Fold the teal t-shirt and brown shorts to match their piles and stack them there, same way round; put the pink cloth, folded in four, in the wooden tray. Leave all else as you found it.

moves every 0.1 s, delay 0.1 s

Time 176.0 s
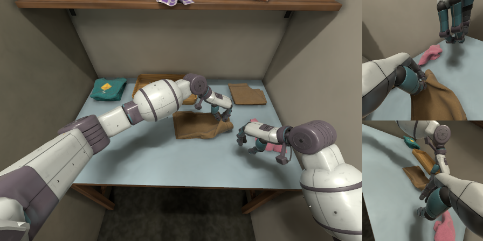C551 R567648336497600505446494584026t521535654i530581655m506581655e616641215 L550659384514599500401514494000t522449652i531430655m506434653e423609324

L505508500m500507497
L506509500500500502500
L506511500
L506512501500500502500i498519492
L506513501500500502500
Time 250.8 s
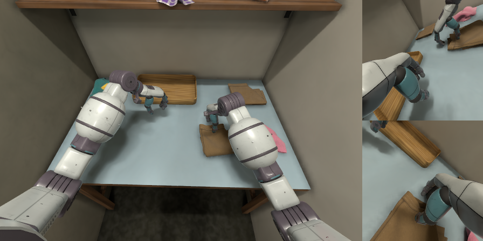C551 R541675385502599486487514598066t521515653i530602655m505601655e586645265 L468656399500600500421500439045t521474653i530409655m506409655e401635288

hold
R500495499 L504499496
R500490499501501500500i500499500 L509499492500499500500i500501500m500501500
R501487499502501500500 L513498488
R501486498502501500500m500499500 L515498486501498499500
R500485498503502501500t500501500 L518498484501498499500t500499500
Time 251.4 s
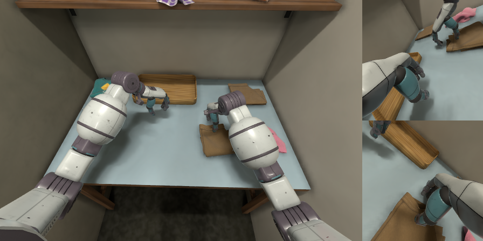C551 R541671384502599488488512598068t521514653i530602655m505602655e587645265 L472655395500600500422500438044t521474653i530410655m506410655e402637285

R500486497503503501500t500502500i500498500m500498500 L520500482501498499500i500501500
R501488496503503500500t500503500m500499500 L522499481501498499500m500501500
R503488494503504500500t501508500i500495500m500498500 L523500479500498499500t500499500
R507489491503505500500t500502500i500498500m500498500 L525499478501498499500m500501500
R512489488503505500500t500505500i500496500m500497500 L527499477501498499500t500499500i500501500m500501500e514513486
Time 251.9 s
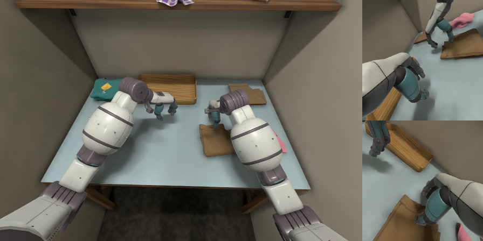C551 R542664382500600494494506600060t522519653i530598655m505600655e588646261 L484655385502600502424503435042t521473653i530411655m506411655e406642279

R515491484502506500500t499500500i500499500m500499500 L528500476501498499500t501497500i500503500m500501500
R518491481502506500500t500502500i500498500m500499500 L529500475501497499500t500499500i500501500m500501500
R520492479503506499500t500509499i500494499m500497499 L529500475
R521493478503506499500t500502500i500497500m500497500 L530501476500498499500m500501500
R519496477503506500500t500501500m500499500e513502473 L531503476500498499500
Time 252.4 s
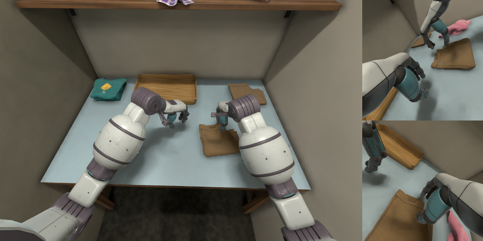C551 R551659373500600499505501600051t521524653i530593654m506597654e593648249 L499655372504600504427506432039t521472653i530413655m506412655e413648271

R518497478503506500500t500505499i500496500m500497500 L530503476
R516499479503506500500t500500501i500499500 L530504476501498500500t500499500
R514500480502506499500t500501500i500499500m500499500 L529505477
R512502480501505499500t500507499i500495499m500497499 L529506477500498499500
R510503481501505499500t500502500i500498500m500498500 L528506478500498499500
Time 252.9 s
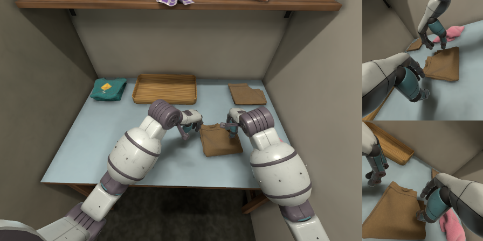C551 R559658362501600505516495599047t521525653i530591654m506594654e597649235 L515657359505600505430507429039t521471653i530412655m506412655e423653264

R509505482501505500500m500496500 L527506480i500501500m500501500
R509505482501505500500t500498501i500500501m500496501 L525507481501499500500e502501498
R508506483501504499500i500501500m500501500 L523507482501498500500e500500499
R507506484501503499500t501507499i500496500m500499500 L521506484e505502496
R506507486501503500500t500501500i500498500m500499500 L520506485500499499500t500499500e504501498
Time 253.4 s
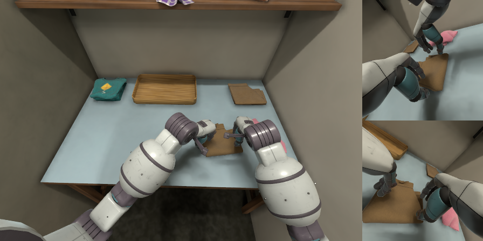C551 R564660352502600507524493597041t521528654i530589655m506591654e598650223 L528660348505600506432508427038t521471653i530413655m506413654e427654260

R506507487501503500500t500503499i500499500m500499500 L518506487e497498505
R504506489500503499500t500507499i500496499m500497500 L514505490500499499500e498499504
R502504492500502499500t500499500i500499500 L511504492e504501498
R501503495t500501500i500498500m500499500 L507503495e504501497
Rt500495501i500502501m500498501 L503500498
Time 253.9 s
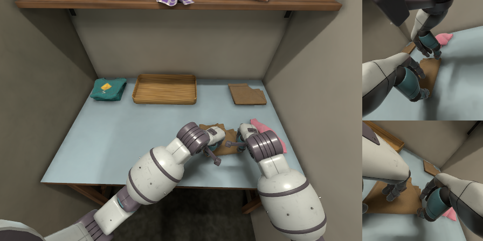C551 R566663346503600508528492596032t522533653i530585654m506587654e597650216 L536663342506600506434509426037t521471653i530413655m506413654e428654260

Ri500501500m500499500
hold
Rt500499500
hold
L499500500
hold
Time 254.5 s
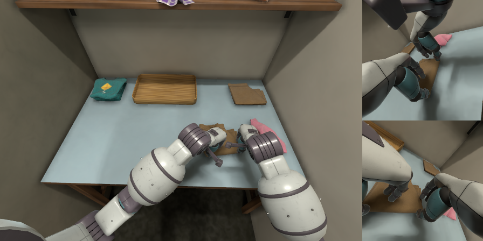C551 R566663346503600508528492596036t522530653i530586654m506586654e597650216 L536663342506600506434509426037t521471653i530413655m506413654e428654260

hold
hold
R500502500 L500502500
R500505500 L500504499t500501500m500499500
R500508501 L500507499
R500509501 L501508499i500499500
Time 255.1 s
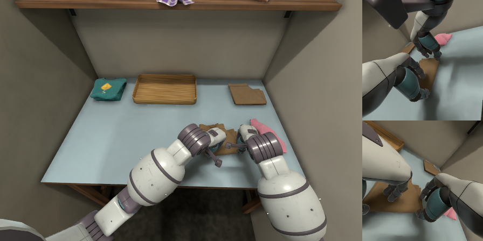C551 R566665346503600508528492596036t522530653i530586654m506586654e597650215 L536664342506600506434509426037t521471653i530413655m506413654e427655260

R500510500501501500500 L501509500t500501500m500499500
R501511500 L501510500501500500500t500501500i500498500m500499500
R500512500 L500511500t500502500m500499500
R500512501 L500511499m500499500
R500512501 L500511499i500499500
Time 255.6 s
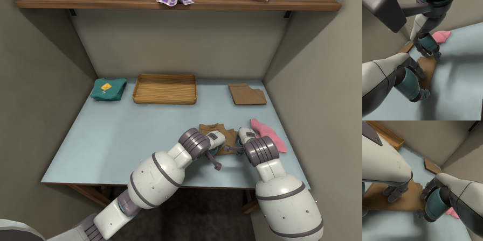C551 R567670346503600508529491595036t522530653i530586654m506586654e596651213 L536669342506600507434509426040t521472653i530412655m506412655e427655258

R500512500 L500512500
R500511499 L500511500
R500509500 L500509500
R500507500 L500507500
R500506500 L500506500
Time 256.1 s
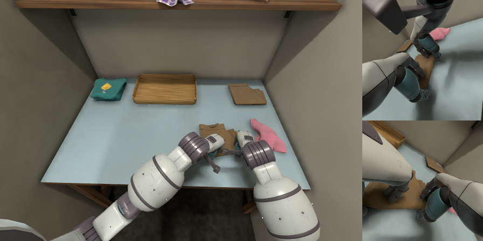C551 R566676347503600509529491595036t522530653i530586654m506586654e595651211 L536674342506600507434509426042t521473653i530411655m506411654e426655256

R500504500 Lm500499500
hold
L500503500
Ri500501501
Rm500499501 Li500501500
L500503500
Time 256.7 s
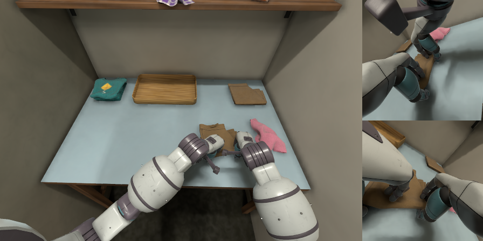C551 R567677347503600509529490595036t522530653i530586655m506586655e595651210 L537675342507599508434510426042t521473653i530410655m506411654e426656255

hold
R501504501i500501500
R501505501
hold
Lm500499501
Ri500502500m500500499
hold
Li500502500
hold
Rt500501500i500500501m500499500 Lt500498500m500502500
Rt500502500i500499500m501500500 L501503501t500497500m500501500
R501504502t500509498i500495499m500498499 L501503502t501492499i500505499m500503499
R501504503t501516497i500491498m500495499 L502503502t500498500i500503500m500503500
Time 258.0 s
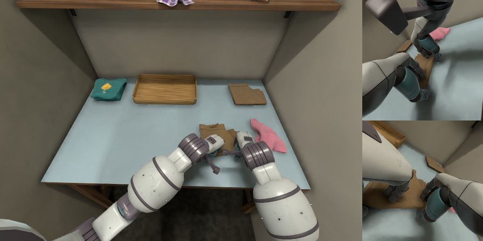C551 R567677347503600509529491595036t522530653i530585655m506587654e595651211 L537675342507599508434510426040t521472653i530411655m506411655e426656256

R501504503t501517496i500490498m500495499 L502503503t500499500i500502500m500501500
R501503502t502518495i500488497m500493499 Lt500492498i500506499m500503499
R501503501t501514496i500488497m500494499e504498502 L501502502t501482495i500512497m500506498
R501504502t501512496m500494499e504498502 L502502502t502478494i500515496m500507498
R502503502t500510497i500491497e502499502 L502503502i500513497
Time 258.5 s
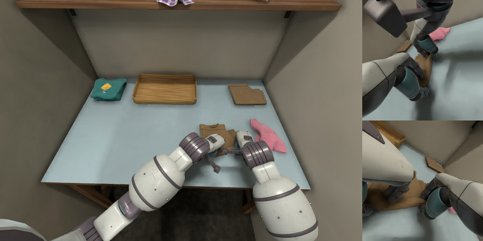C551 R567677348503600509529490595010t523548649i530577653m506579652e595651212 L537675343507599508434510426026t522462651i529416654m506416653e427655256

R502503502t500510497i500491498m500496500e501501502 L501503501t501491498i500510498m500505500
R502503502t500511497e501501502 L501502501t500494498i500509498
R502503502i499491498m500496499e500500502 L501502502t500494499i500509498m500505500
R502503503t501513496i499491497m500496499 L501503502t500493498i500510498m500505499
R502503503i499490497m500496499 L501503502t500492498i500510498m500505499
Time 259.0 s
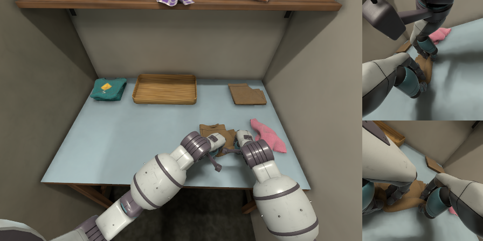C551 R567677349503600509529490595006t523548650i530573652m506575652e596651213 L539675345507599508434510426005t523449649i530425652m506423653e428655258

R502503503t501514495 L501503502m500505499
R503503503m500497499 L501503502t500491497i500510497m501505499
R503503503i500490497m500497499 L501503502t500490497i500511497m501506499
R503503503 L501503502t500489497
R502503503t501515495m500497499 L501503502
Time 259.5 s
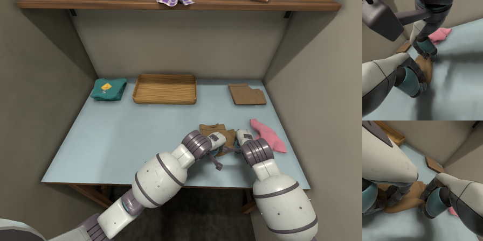C551 R567677350502600509529491595004t523548651i529572653m506573652e596651214 L540675345507599507434510426002t523449650i530427653m506426653e429655259

R502503503 Lt501487496i499511496m500506498
Rm500496500 Li499512496
Rt501516495i500490497 Lm500506498
Lt501486495m500506498
Rt501517494m501496498 Li500513496m500507498
Ri500489496m501495498
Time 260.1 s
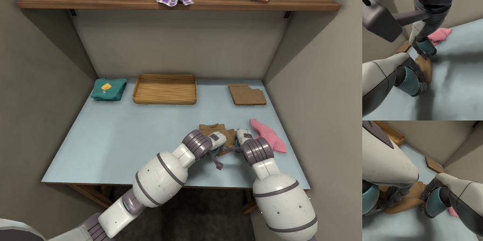C551 R567677351503600509529491595004t522548651i530571653m506572653e596651215 L540675346507600507434510426001t523449651i530428654m506427654e429655259

hold
Lt501485494i500513495m501507497
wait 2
R502500502 L499500501i499513495m500507497
R502497502 L499497501t500484494
R501493502 L500493502
R501490503 L500490502
R501488503 L499488502e497497510
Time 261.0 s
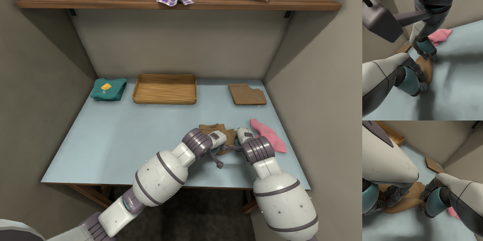C551 R567674351503600509529491595003t523548651i530571653m506571653e596651215 L540672346506600507434510426001t523449651i530428654m506428654e429655260

R500487502 L499488503e492495515
R500486503501500500500 L499487504500500500500e489492520
R500486505 L499485506501500500500e492493518
R500486507501500500500 L499486507501500500500e497495513
R499486509 L499486508501500500500
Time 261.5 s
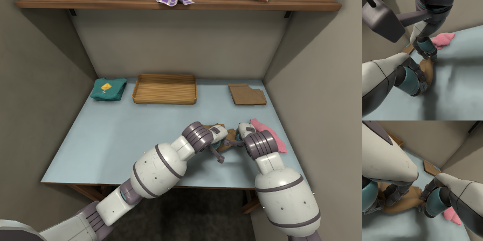C551 R567666353503599510529490595003t523548651i530571653m506571653e597651219 L539664348506599509434511426001t523449651i530428654m506428654e426652268

R499484511501500500500 L498484511501500500500
R498484512501500500500 L498484512501500501500
R498484513502500500500 L497484514502500501500
R498484514 L498484514
R498484514502500501500 L498484514502500500500
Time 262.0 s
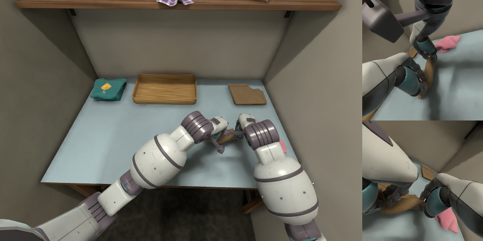C551 R566658360503599513529487595003t523548651i530571653m506571653e595651228 L538656355506599511434512426001t523449651i530428654m506428654e428649275

R498483514502500501500 L498483514502500500500
R498484513503500500500 L497483514503500500500
R498483514504501500500 L497483514503501501500
R497484513503501501500t501517494 L497484514504501501500
R497483514503501501500 L497483515504501500500
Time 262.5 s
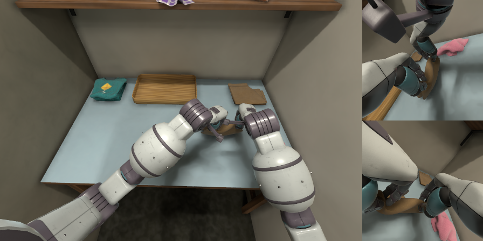C551 R565649367502598517530483594003t523548651i530571653m506571653e594651235 L537647362505599516433515427001t523449651i530428654m506428654e428647280

R498484514504501500500i499488496 L497484515503501500500
R498484514504501500500t501518494 L497484515503500501500
R499484514504500500500e500497514 L498485515504500501500
R499485514504500500500m500495498e501497513 L499486514504501500500
R500486513504501500500i500487495 L500486514504501500500
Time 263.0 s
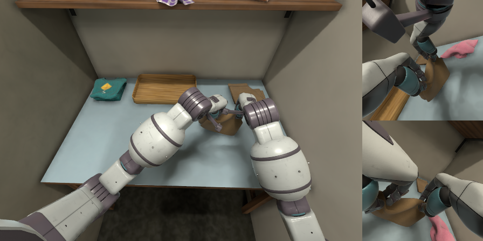C551 R564640376502597524531476592003t522549652i529572654m506572653e592650244 L536638371505597523432520430001t523449651i530428654m506428654e428643288

R500486513505501501500t501518493i500486495m500494498 L500486514505501501500
R501486513506501501500 L500488514505501501500
R502488513506501501500 L501488513505501500500
R502490512505501500500 L502489512505501500500
R502490511505501500500 L502489512505501501500
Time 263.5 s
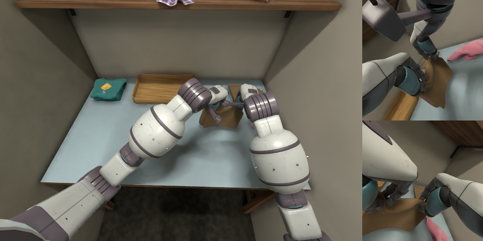C551 R565633383501594533533468589002t522549652i530572654m506571654e591649248 L537631379505595531431526433001t523449651i530428654m506428654e429640293

R502490511505501501500 L501491511505501501500
R502491510504501501500 L501492510505501500500
R502492509504501500500 L501493510504501500500
R502493508504501500500 L501493509503501500500i499514495
R502494507503501500500 L502494507503500500500
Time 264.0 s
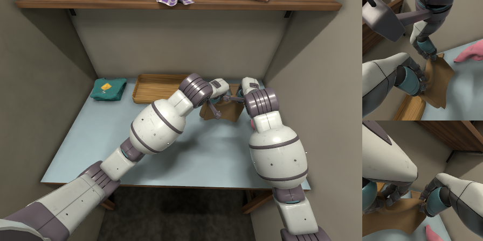C551 R566628388501592539534463586002t522549652i530572654m506571654e590649251 L537627384504592538429530436001t523449651i530428654m506428654e429638296

R502496505502500500500 L502496506503500500500
R501497503502500500500 L501498503i500514495
hold
hold
hold
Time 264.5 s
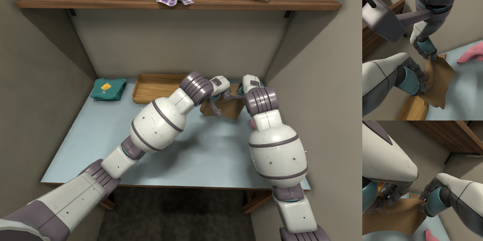C551 R566627390501591542535460585002t522549652i530572654m506571654e589649252 L538625386505591541429532437001t523449651i530428654m506428654e430637297

hold
hold
hold
hold
hold
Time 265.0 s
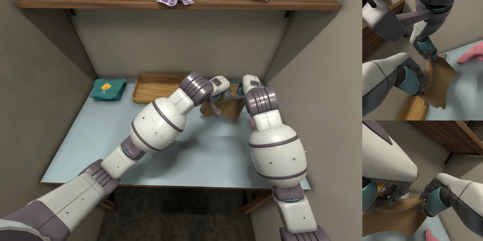C551 R566627390501591542535460585002t522549652i530572654m506571654e589649252 L538625386505591541429532437001t523449651i530428654m506428654e430637297

hold
hold
hold
hold
R500500500
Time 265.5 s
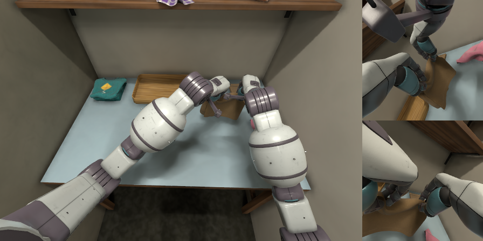C551 R566627390501591542535460585002t522549652i530572654m506571654e589649252 L538625386505591541429532437001t523449651i530428654m506428654e430637297

hold
hold
hold
hold
B503501498
